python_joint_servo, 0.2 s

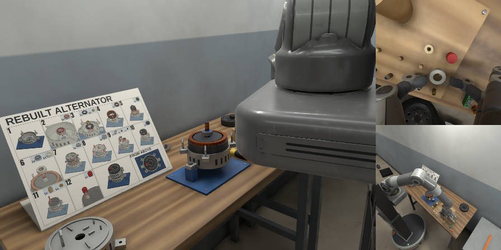R joints 81 57 11 92 -27 38 15, 236 -554 19, 0 1 -100, 9 -100 -1, 45, tips 0 -35 158, 30 123 159, 0 33 160, -30 122 160. Torso joints 854. Base. Camera 21 530 433, 47 -82 -31, -88 -48 -7
arm.servo_j([1.408, 1.001, 0.193, 1.607, -0.472, 0.660, 0.270])
arm.gripper.move(0.045)
arm.move_thumb(0.000, -0.035, 0.158)
arm.move_index(0.030, 0.123, 0.159)
arm.move_middle(0.000, 0.033, 0.160)
arm.move_ring(-0.030, 0.122, 0.160)
torso.move(0.854)
base.move(0.000, 0.000, 0.000)

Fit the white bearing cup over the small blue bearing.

arm.servo_j([1.417, 1.016, 0.205, 1.605, -0.497, 0.648, 0.296])
arm.move_thumb(0.000, -0.035, 0.157)
arm.move_index(0.030, 0.125, 0.156)
arm.move_ring(-0.030, 0.126, 0.156)
